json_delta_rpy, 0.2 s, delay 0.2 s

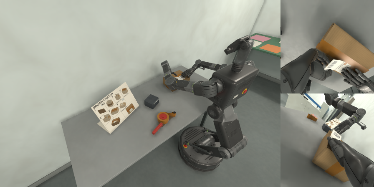R 523 -157 856, -1 37 -93, -2 93 37, 29, tips 55 104 74, 27 143 97, 4 153 102, -18 145 97, -41 125 83. L 539 31 951, -32 -84 -44, 1 -47 88, 21, tips 15 -29 124, 21 -65 125, 4 -66 125, -13 -65 121, -27 -67 109. Base. Camera -394 950 1876, 67 -32 -67, -50 -86 -8

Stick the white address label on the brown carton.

{"right": {"grip": 0.28}, "left": {"position": {"x": 0.2, "y": 3.1, "z": 0.6}, "grip": 0.23}}
